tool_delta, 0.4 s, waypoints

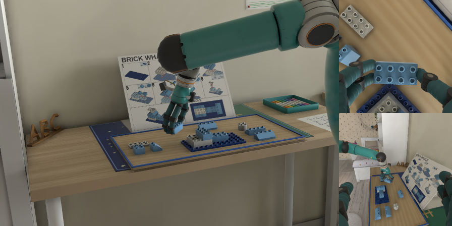R 508 107 1464, -99 12 -8, -9 -6 99, 126, tips 0 -75 146, 12 74 147, -12 74 147. L -4 422 1358, -26 96 14, 46 0 89, 57, tips 0 38 145, 12 -37 146, -12 -37 146. Base. Camera 1228, -1 27 96, 100 5 0

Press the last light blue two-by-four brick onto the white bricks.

R500500500 L453485476519500441485t500473492i500522495m500523495 B500500500
